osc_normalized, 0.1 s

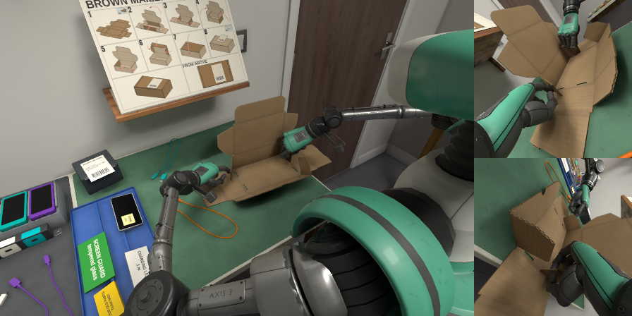R 529 -116 874, 44 -6 -90, 13 99 0, 0, tips 17 36 106, 20 49 108, 6 46 60, -10 43 56, -22 41 51. L 548 174 860, 18 -32 -93, -45 82 -37, 0, tips 33 -78 94, 28 -109 121, 6 -40 64, -10 -38 59, -22 -38 55. Base. Camera -32 432 1502, 66 -39 -64, -52 -86 -2

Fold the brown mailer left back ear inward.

[0.000, 0.000, 0.000, 0.000, 0.000, 0.000, 1.00, 0.000, 0.000, 0.000, 0.000, 0.000, 0.000, 0.000, 0.000, 0.000, 0.000, 0.000, 0.000, 0.000, 0.000, 0.000, -0.009, -0.093, -0.002, 0.010, -0.007, 0.051, 1.00, 0.000, 0.000, 0.000, 0.000, 0.000, 0.000, 0.000, 0.000, 0.000, 0.000, 0.000, 0.000, 0.000, 0.000, 0.000, 0.000, 0.000, 0.000]
